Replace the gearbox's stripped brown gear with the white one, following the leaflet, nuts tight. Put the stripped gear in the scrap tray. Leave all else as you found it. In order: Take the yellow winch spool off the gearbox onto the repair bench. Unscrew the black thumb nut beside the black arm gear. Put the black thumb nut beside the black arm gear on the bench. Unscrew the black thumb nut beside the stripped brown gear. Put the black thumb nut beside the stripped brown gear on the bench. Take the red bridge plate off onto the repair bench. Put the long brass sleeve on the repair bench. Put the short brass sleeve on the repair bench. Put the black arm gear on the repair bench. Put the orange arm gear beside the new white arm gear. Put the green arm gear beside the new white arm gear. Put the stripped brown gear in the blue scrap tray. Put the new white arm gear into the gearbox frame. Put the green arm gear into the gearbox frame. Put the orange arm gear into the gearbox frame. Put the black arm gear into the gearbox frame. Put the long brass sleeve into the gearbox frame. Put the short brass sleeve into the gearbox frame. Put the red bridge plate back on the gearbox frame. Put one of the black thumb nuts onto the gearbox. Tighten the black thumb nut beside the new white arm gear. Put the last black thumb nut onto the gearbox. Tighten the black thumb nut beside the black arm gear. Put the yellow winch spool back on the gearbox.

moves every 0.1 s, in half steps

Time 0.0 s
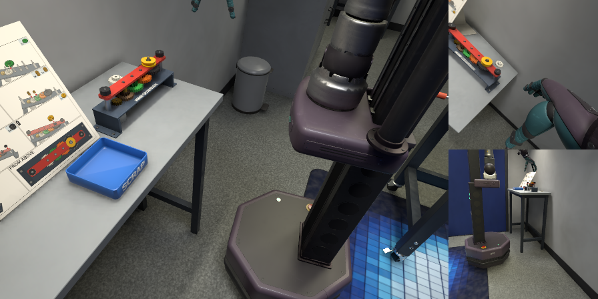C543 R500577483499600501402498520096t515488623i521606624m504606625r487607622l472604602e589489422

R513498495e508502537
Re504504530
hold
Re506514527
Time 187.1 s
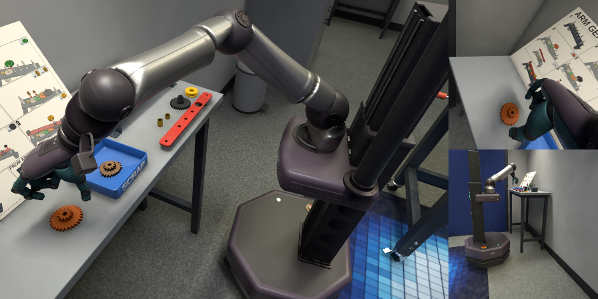C543 R437617334500600500402500479041t515504624i516576608m506543574r490540565l479539559e515565417

Rt501511485i501498499
Rt500511484i500499500
Rt500509488
Rt499498502i500497500
Rt500500503i501495499m500500498r500500499l500501498
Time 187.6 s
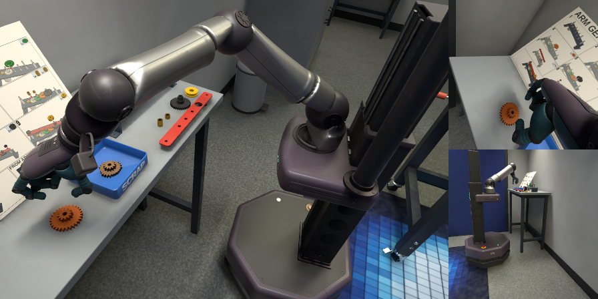C543 R437617334500600500402500479026t516517609i516573607m506543574r490540565l479539559e515565417

Rt500501498i500499500m499500500r500500501l500501500
Rt501506494i500499500m500500499r499500500l500500499
Rt501508494i500498499m500500497r500500497l500500498
Rt501508497i501495498r500500497l501500497
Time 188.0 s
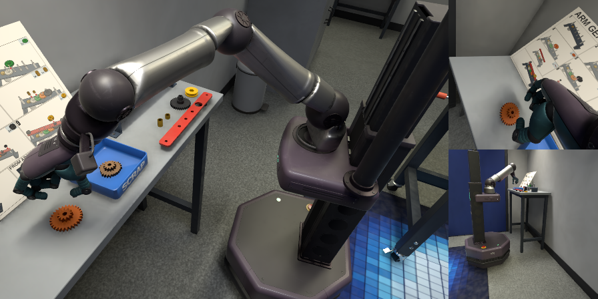C543 R437617334500600500402500479021t516521606i517571607m506543573r490540565l478539558e515565417

Rt500499500i499503500m500500502r500500501l500500501
Rt500497501r500500502l500500502
Ri499505502
Rr500500501l500500501
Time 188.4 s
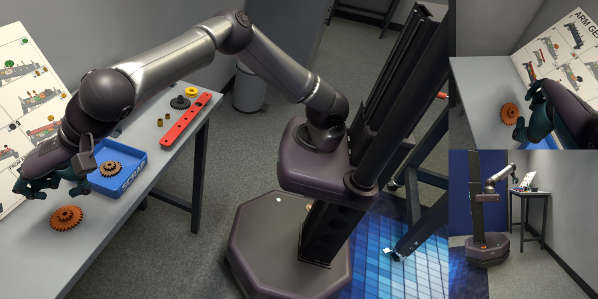C543 R437617334500600500402500479023t517520606i516573608m506543575r490540566l478539559e515565417

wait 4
R505502503
hold
hold
hold
R503516504500506500500
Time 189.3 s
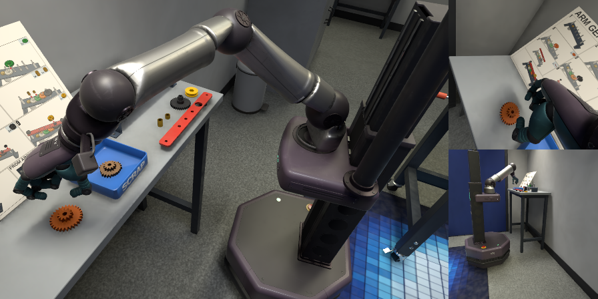C543 R438617334500600500402500479023t517520606i516573608m506543575r490540566l478539559e515565417

R499532506500514500500
R499542506500518500500
R499538506500518500500
R499524504
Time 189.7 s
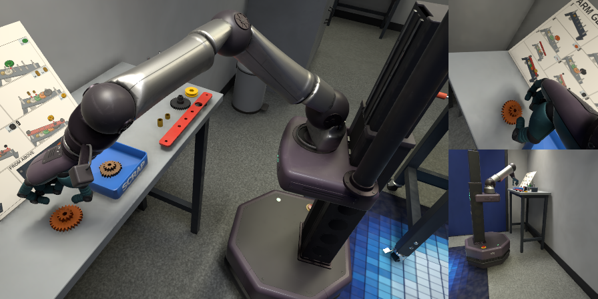C543 R437623334500600500401500487023t517520606i516573608m506543575r490540566l478539559e515566416

hold
R502504502
hold
hold
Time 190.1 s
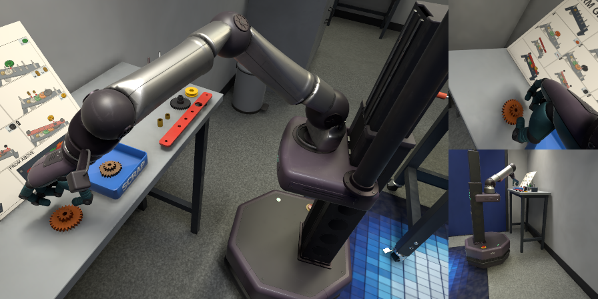C543 R437625335501600500401501490023t517520606i516573608m506543575r490540566l478539559e514566415

R500524502500494502500
R498546500500488502500e475542509
R498558502
R500548502
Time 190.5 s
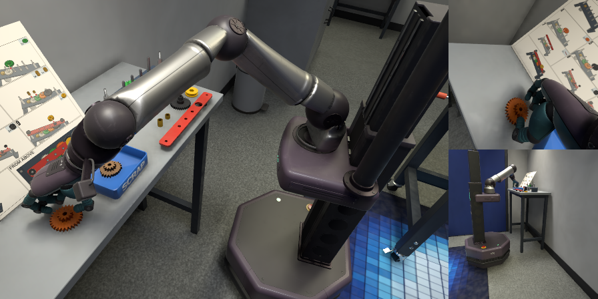C543 R436631335500600500401500485023t517520606i516573608m506543575r490540566l478539559e513569416

R502530502
hold
R502506502
hold
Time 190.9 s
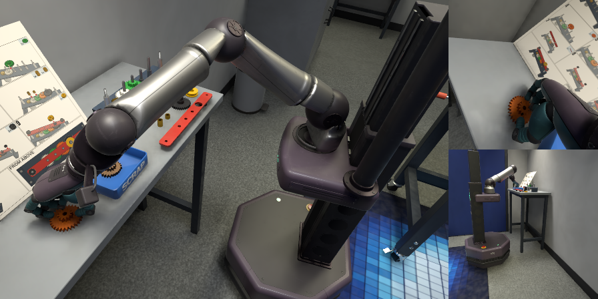C543 R436634335500600500401500484023t517520606i516573608m506543575r490540566l478539559e512570417

hold
hold
Rt501505500i501495500
hold
Ri500495500
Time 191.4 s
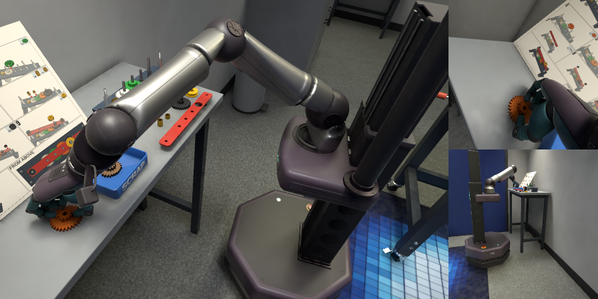C543 R436634335500600500401500484017t517524606i517569608m506543575r490540566l478539559e512570417

Rt500502500i500495500
Ri501495500
Rt499497500i500495500
Ri501495500
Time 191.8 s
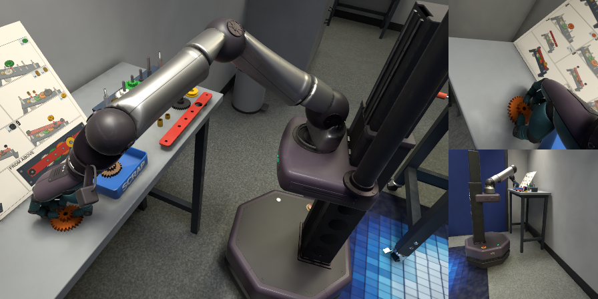C543 R436634335500600500401500484015t517524606i518564608m506543574r490540566l478539559e512570417

Rt500501499i500499499m500500499
Rt501506499i501497498m500500498r500501498l501500499
Rt501508498i501495497m500500497r500500497l501500497
R504484501m500500497
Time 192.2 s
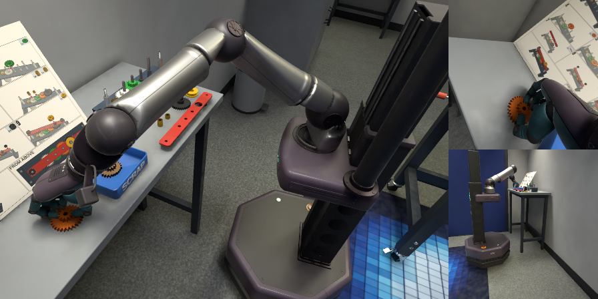C543 R436634335500600500401500484012t518526606i518564608m506543572r490540564l479539557e512570417

R504458501t500506498i501493497m500500497r500500497
R505424503m500500497r500500497l501500498
R506392507m500500497l501501498e509486496
R512378520m500500497r500500497l500501498e512482508
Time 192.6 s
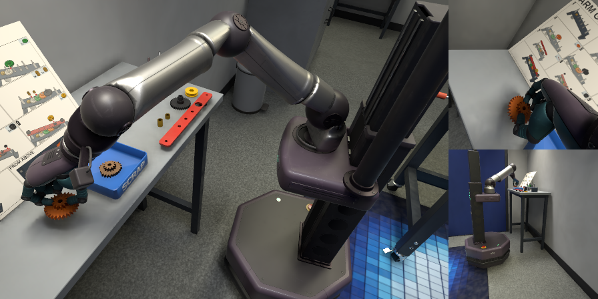C543 R436621335500600500401500484012t518527607i518564608m506544568r490540561l479540555e514566416

R520378539498498500500m500500497l500500498
R530398565500496500500m500500497r500501497l500500498
R541424587500494500500
R549454608500494500500m500500497l500501498e537470600
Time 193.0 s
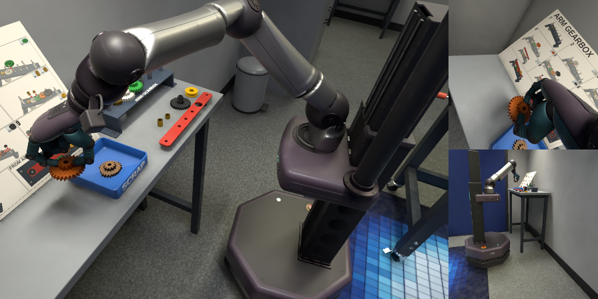C543 R440605346499600500402499482012t518527607i518564608m506544565r491541558l479540553e520558424

R554476621500492500500m500501498r499501499e542476614
R556490629500492500500e549482618
R558496631500492498500e557486617
R559500633500494498500t499504498m500501499r500501499l500501499e561494614
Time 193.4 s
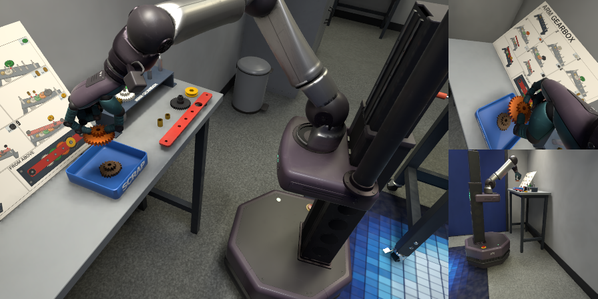C543 R449603367499600500402499478012t518527607i518564608m506544563r490541557l479541551e531552444

R557500633500494498500e564502609
R555500636500492500500e565510607
R553500636500492500500e566518603
R551500636500492500500e566528601
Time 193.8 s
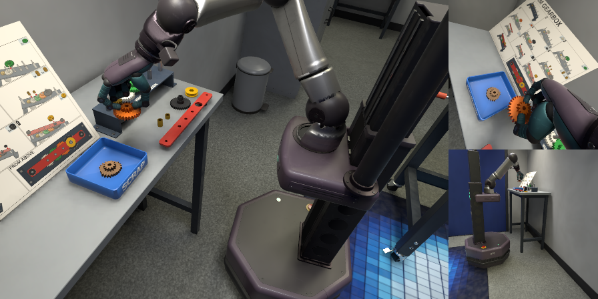C543 R458603389499600500403499474012t517527607i518564608m506545562r490542556l478542551e545550462

R550500639500494498500e565536597
R548500639500494498500e562546593
R546500640500494498500e561552587
R541500638500492500500e556560582
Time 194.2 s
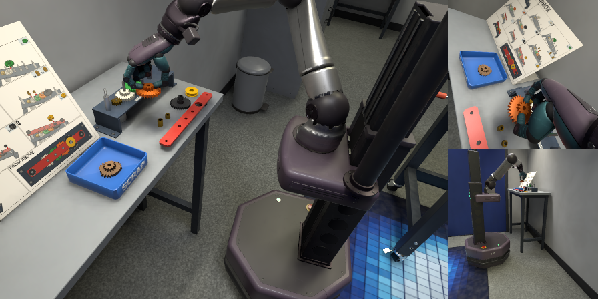C543 R465603412499600500404499470012t517527607i518564608m506545562r490542556l478542551e560555478

R531500639500492500500e548564574
R511500631502492500500e525564560
R484500618502492498500
R455502597
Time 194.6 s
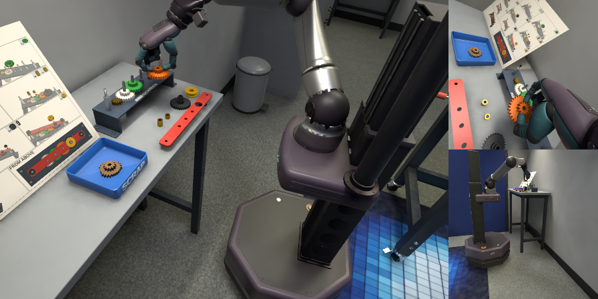C543 R465603433500600500406500466012t517527607i518564608m506545562r490542556l478542551e569564489

R429504578500494500500
R426510556500494500500e420544500
R440518537e428540497
R466520522e444532497
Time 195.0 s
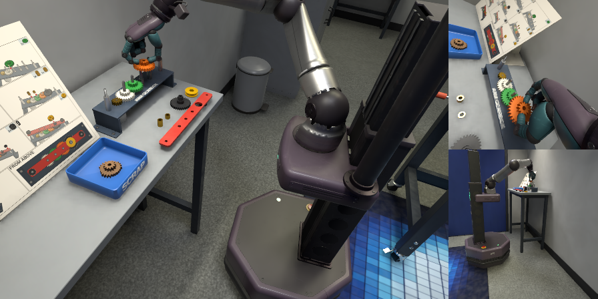C543 R454605442500600500407500463012t517527607i518564608m506545562r490542556l478542551e562570490

R486512509
hold
hold
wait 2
Rt499505497i501493497r500501500
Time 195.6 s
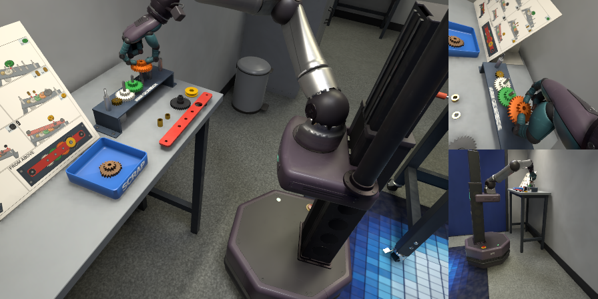C543 R452606443500600500407500463012t517527607i518564608m506545562r490542556l478542551e560571491

R504500497
hold
hold
R502500498
hold
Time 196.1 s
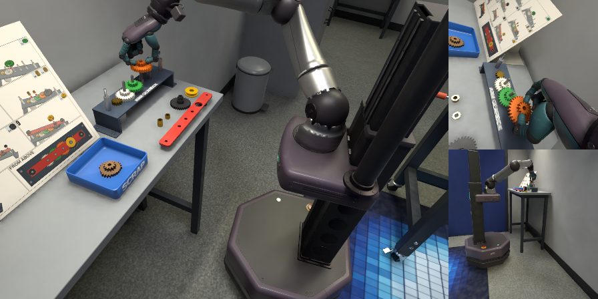C543 R452606443500600500407500463012t517528607i518565608m506545562r490543556l478542551e560571490

hold
hold
R500500500498504500500
R498502498496506501500
R498508498
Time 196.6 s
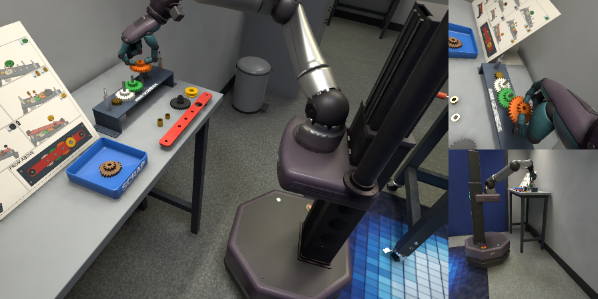C543 R452606443500600499406500465012t517528607i518565608m506545562r490543556l478542551e560571490

R500518500
R502528500
R504536501
R504540499
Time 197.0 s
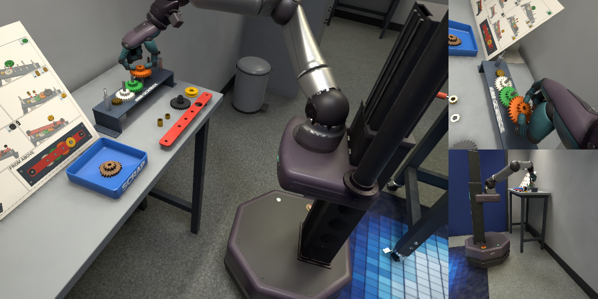C543 R452611443500600498406499466012t517528607i518565608m506545562r490543556l478542551e560572491

R504538499
R504528499e474526503
hold
hold
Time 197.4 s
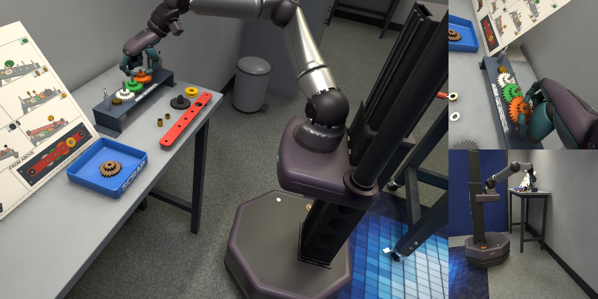C543 R452615443500600498406499466012t516528607i518565608m506545562r490543556l478542551e560574492

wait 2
Rt500502499i501496499
Rt500500501i500499500
Rt500498500i500502500
Rt499495501i499504500
Rt499492500i499509499m500499503r500499502l500499501
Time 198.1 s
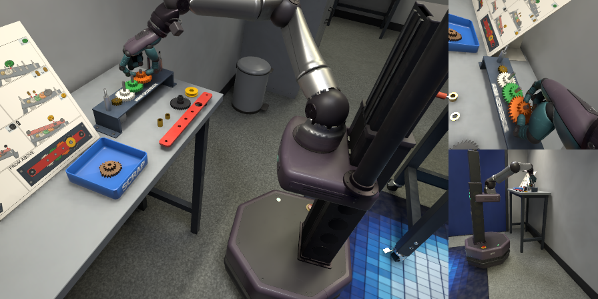C543 R452615443500600498406499466017t516524607i517567608m506545562r490543556l478542551e560574492

Rt500495499i499508499m500499506r500498504l501498505
Ri499507499m500500507r500499503l500499504
Ri500501500m500500506r500499506l501498504
Rt500501500i500499500m500500505l500499504
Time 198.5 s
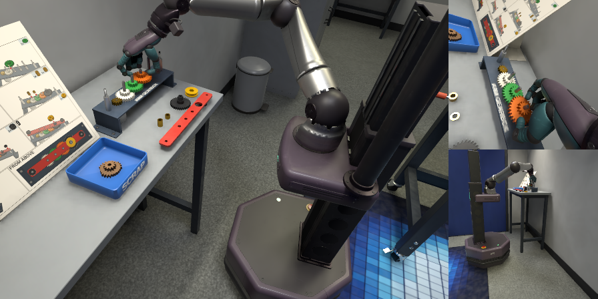C543 R452615443500600498406499466024t516520606i516575608m506544570r490541562l479539555e560574492

Rt500501500i500498500m500499504r500499505l501499504
R502488500m500499503r500500502l500500503
R502472500i500499500r500500502
R502454500l500500501
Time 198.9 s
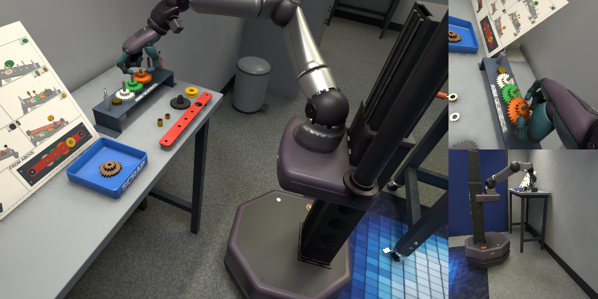C543 R452613443500600499406499466022t516521606i517573608m506543574r490541565l479539559e560573492

R504444497
R504450497
R504466499
R504486499
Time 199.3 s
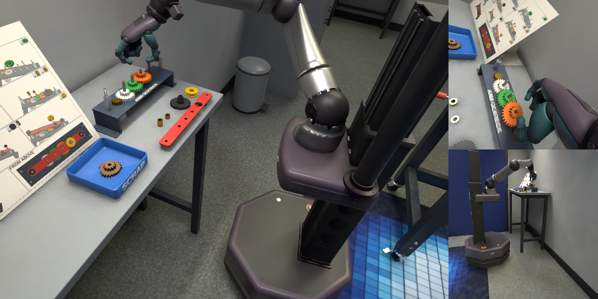C543 R452605443500600498406499466021t516522606i517573608m506543574r490541566l479539559e560570490

hold
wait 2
Rt501499501i500501502m500500501
Rt501495509i500508511m499501512
Rt501484517i501520517m499514535
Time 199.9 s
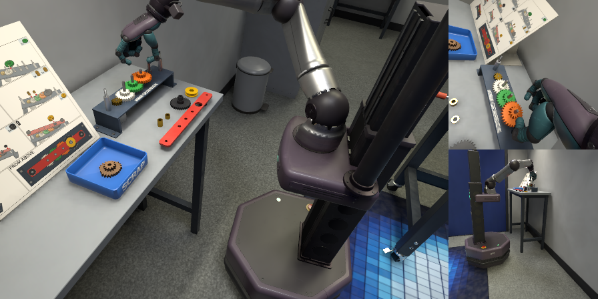C543 R452605443500600498406499466027t517519612i516578615m506543581r490541566l479539559e560570490

Rt501473516i505528514m499544548
Rt499472507i507523505m501558537
Rt498483501i504509500m501547517
Rt498492499i503503499m501526502
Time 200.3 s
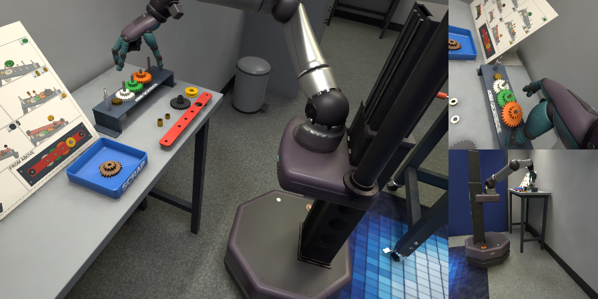C543 R452605443500600498406499466096t516489623i522602626m506600626r490541566l479539559e560570490

hold
hold
hold
R530500498500514500500t499516501i501489500m500489499e502496500
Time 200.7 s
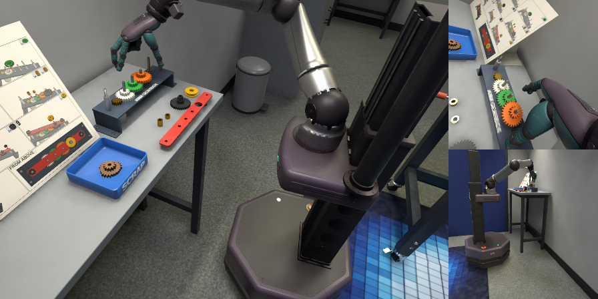C543 R452605443500600498406499466096t516489623i523603625m506606626r490541566l479539559e560570490

R558502496500528500500e534476497
R583500495502540500500t500514501i500490500m500489500e561454489
R591502495502546500500t500511499i500491499m500487500e569444479
R589506496502548500500t500513500i500489500m500487500e567440470
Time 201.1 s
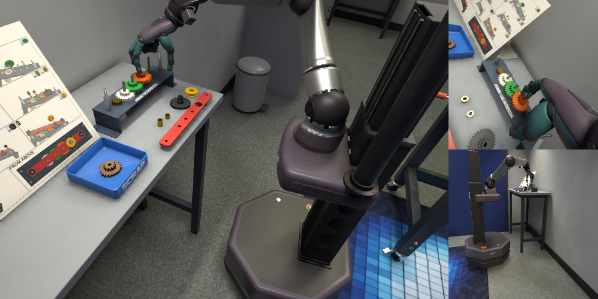C543 R464605442500600499401500488065t515508624i524588625m506589625r490541566l479539559e572562488

R583510495500548500500t500513500i500489500m500488500e560442463
R575516497500548500500t500512500i500488500m500488500e548444457
R569524496500544500500t500509500i500488500m500488500e536450458
R558542496500530498500t500500499i500499500m500499500e522468471
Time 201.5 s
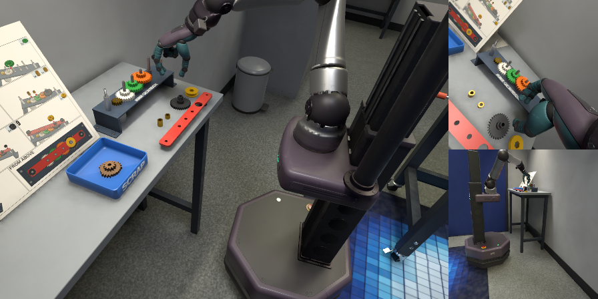C543 R476608442499600500401499514037t515522624i524573625m506574625r490541566l479539559e585552482

R551558498500516498500t501505499i500497499m500497499r500500498l500500498e508488488
R535568499t500499500i500499500m500499500r500499500l501500500e490500500
R520566500500502500500t500504500i500495500m500495500e477504505
R510546498t500506499i499494499m500495499r500500498l500501498e470506504
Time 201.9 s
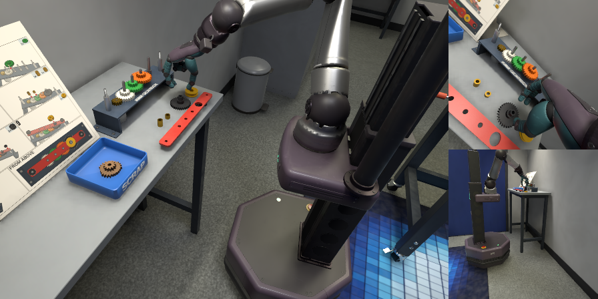C543 R481618442500600500402500519033t515523624i524571625m506572625r490540566l479539559e589550480

R506526499t500501500i500499500m501500500r500500501l500500501
Rt500504500i500498500m500499500r500501500l500501500
Rt500498501i500501501m500501501r500500502l500500502
Rt500504500i500498500m500497500r500500499l500500499
Rt500497500i500501500m500500501r500500501l500499501
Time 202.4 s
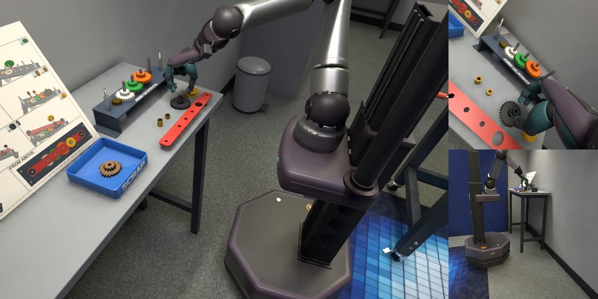C543 R481621441500600500402500519027t515527624i524569625m506570625r490540565l479539559e589550480

R502504500500494500500t500497500
R500514500500482500500m500501500l500500501
R500528502500478500500
R502540502
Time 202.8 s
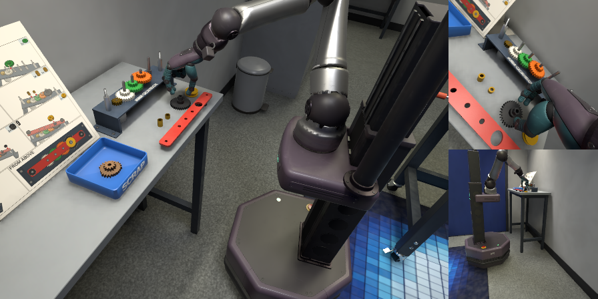C543 R481623442500600500401500510032t515523624i524570625m506570625r490540566l479539560e588553482

R504542499
R504536497
R504524499
hold
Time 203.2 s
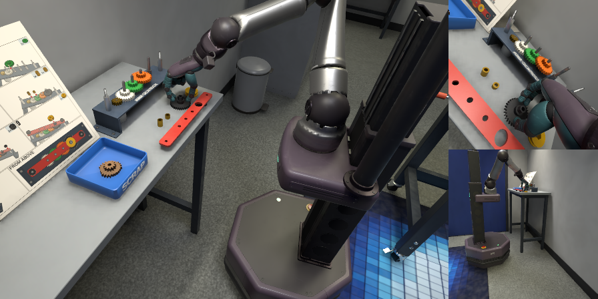C543 R481629441500600500400500508032t515523624i524570625m506570625r490540566l479539560e587554483

hold
R502502500
hold
hold
Rt500505500i500495500m500495500
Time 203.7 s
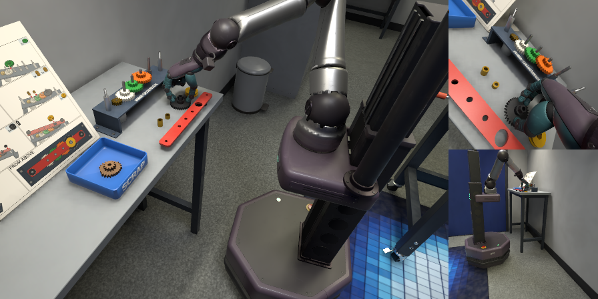C543 R481629442500600500400500508032t515523624i524570625m506570625r490540566l479539560e587554483

hold
Ri500495500
Rt500504500i500495500m500495500
Ri500495500m500495500
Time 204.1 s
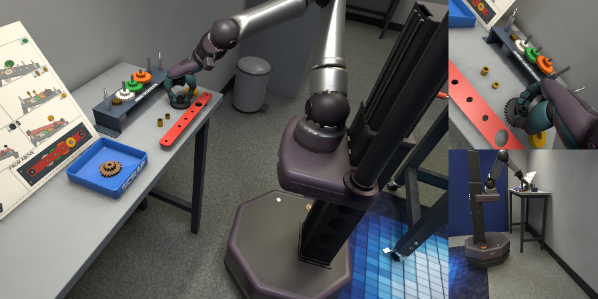C543 R481629442500600500400500508021t515528624i524564625m506565625r490540566l479539560e587554483

Rt500503500i500495500m500495500
Rt500503500i500495500m500495500
Rt500499500i500500499m500495500
Rt500503499i500498499m500499499
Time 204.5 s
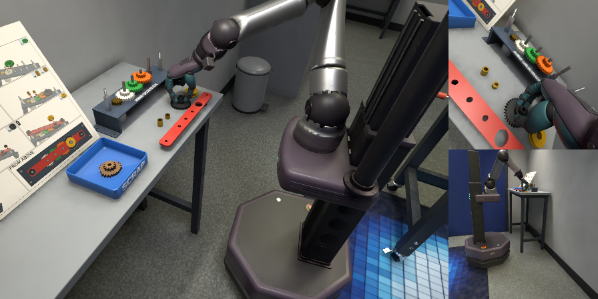C543 R481629442500600500400500508016t515529625i524560626m506560626r490540566l479539560e587554483

R504500499t501509497i499496498m500498498r500500498l500500498
Rt501512497i499495499m500498498r500500497l501500497
Rt500509498i499496499
R504496499t500509498i499495499m500496499r500500497l501501497
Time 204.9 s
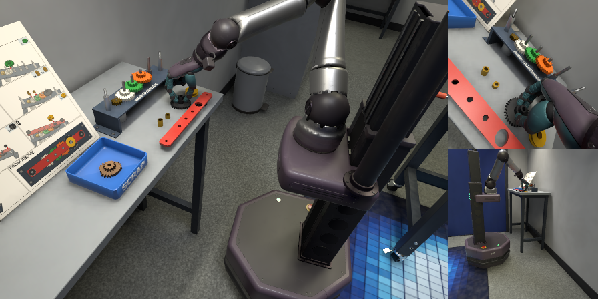C543 R481629442500600500400500508014t515531624i524560625m506560625r491540564l479539557e587554483

R504476499r500500497e482510510
R504450499t501509498m500496498l500500498e488508509
R502418502i499494498r499500497l500500498e493504506
R498394502e492500500
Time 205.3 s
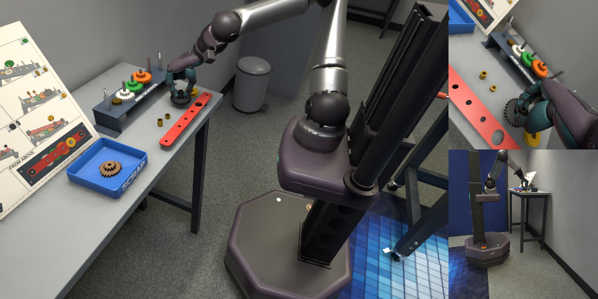C543 R481623442500600500400500509014t515531624i524560625m507560625r490540561l479540555e588554483

R493380504r500500497l500501498e483498497
R485378507t502510497r500501497l500501498e472494496
R472386512500502500500t502512496i499494498m499495498l500501498e455490491
R457402519500506500500t502513496l500501498e440488486
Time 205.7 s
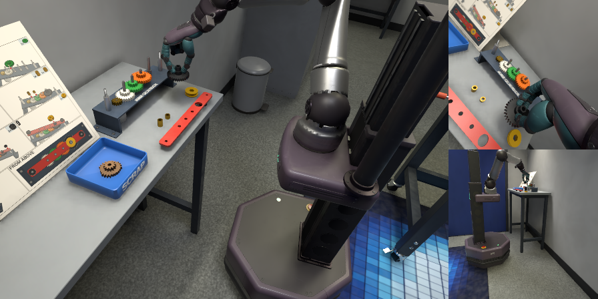C543 R478603443500600500400500509013t515531624i524560625m506560625r490541557l478541552e589552482

R440432527500510500500i498493498r500501499e423490485
R427458534500512500500e411496486
R418482538500512500500e401504488
R418498538500512500500i499492497r499502499e400510492
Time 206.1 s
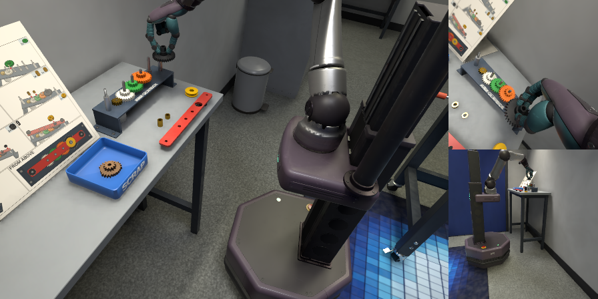C543 R466594448500600500401500515013t515532624i523560626m506560625r490542556l478542551e579551480

R435510530e416516497
R459518521e435518501
R482516510e454518504
hold
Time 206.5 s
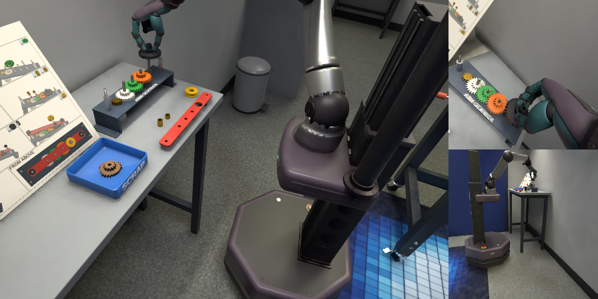C543 R457596452501600500402501518013t515532624i524559625m506560625r489543556l478542551e571552479

hold
hold
hold
R502502502497504505500
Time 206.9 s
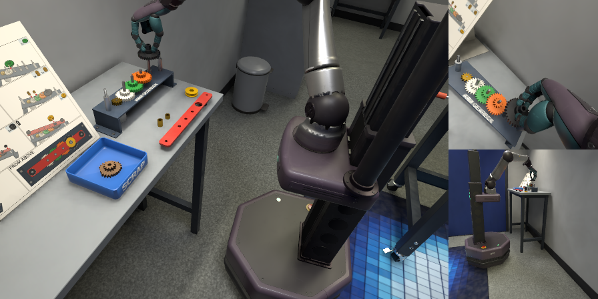C543 R457596452500600500402500518013t515532624i524559625m506560625r489543556l478542551e571552479

R500502502493504508500
R500506502493504508500
R500510502
R502516502
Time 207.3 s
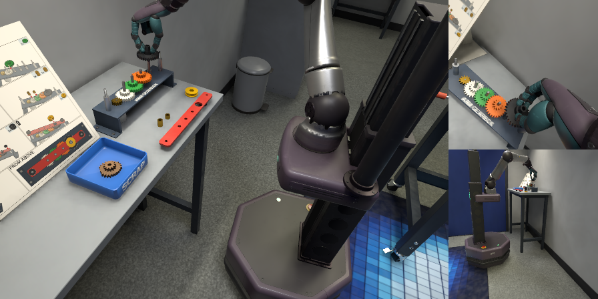C543 R456597452497600497402498520013t515532624i524559625m506560625r489543556l478542551e572552480

R504516499
R504512499
hold
hold
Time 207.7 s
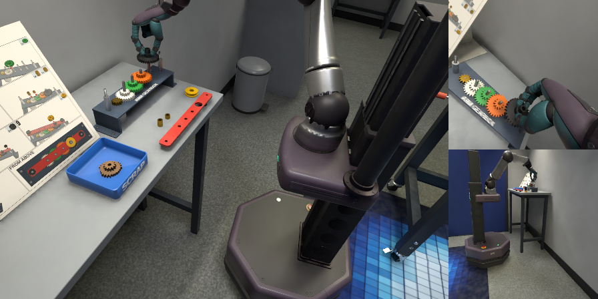C543 R456599452497600497402498520013t515532624i524559625m506560625r489543556l478542551e573553480

hold
R504512499
R504524501
R504536501
R504538499e470522514
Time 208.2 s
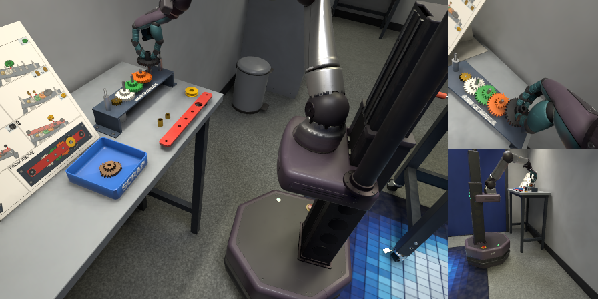C543 R456603452497600497402498520013t515532624i524559625m506560625r489543556l478542551e573553481

R504536499
R504532499
hold
R504510499
